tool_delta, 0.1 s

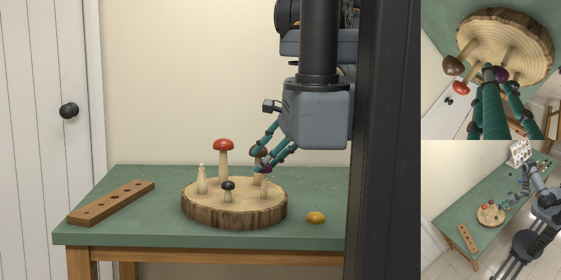R 132 306 1120, -47 71 53, 47 71 -53, 46. Base. Camera 1274, 0 22 98, 100 0 0

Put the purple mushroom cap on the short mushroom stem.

R501501502500500500460
